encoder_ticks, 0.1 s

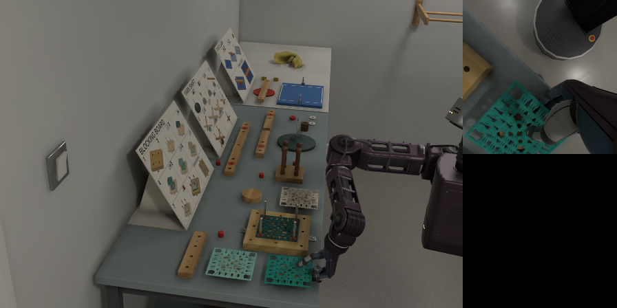R joints 93 -7 -106 105 67 -79 -73, 408 150 35, 84 15 -52, -51 -9 -85, 20, tips 12 23 105, 20 55 106, 5 56 105, -8 34 55, -19 34 49. Torso joints 565. Base. Camera 203 1383 991, 29 -85 -44, -94 -34 3
3111,1970,843,3247,2814,1151,1216,20,12,23,105,20,55,106,5,56,105,-8,34,55,-19,34,49,565,0,0,2048

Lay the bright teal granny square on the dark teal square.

3134,1949,811,3300,2726,1122,1311,21,13,23,105,20,55,105,5,56,105,-8,34,55,-18,34,49,564,0,0,2048
